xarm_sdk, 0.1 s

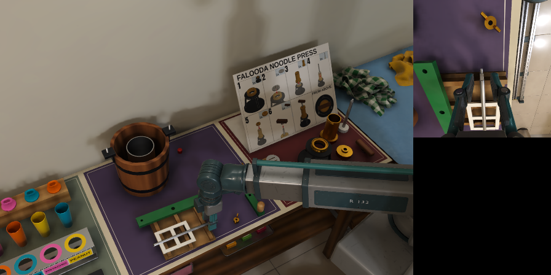R 500 335 40, 0 1 -100, -97 25 0, 30. Base. Camera -62 837 1234, 52 -44 -73, -64 -77 1
arm.set_servo_cartesian([500.4, 335.4, 39.7, 179.9, 0.3, -104.7])
arm.set_gripper_position(269)
base.move(0.0, 0.0, 0.0)

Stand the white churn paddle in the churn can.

arm.set_servo_cartesian([500.4, 335.4, 36.7, 179.9, 0.3, -104.7])
